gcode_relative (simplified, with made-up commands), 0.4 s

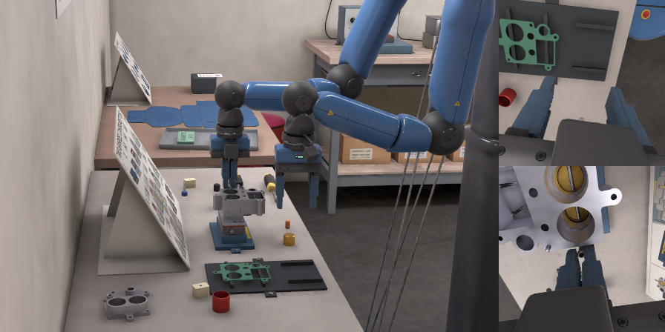R 527 -86 121, 0 0 -100, 100 0 0, 7. L 419 216 178, 0 0 -100, -100 9 0, 60. Base. Camera 749 1764 746, -14 -94 -30, -99 14 2

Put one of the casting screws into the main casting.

T1 G91 G1 X-0.4 Y-0.9 Z-30.5 A0.0 B0.0 C0.0 S0.2
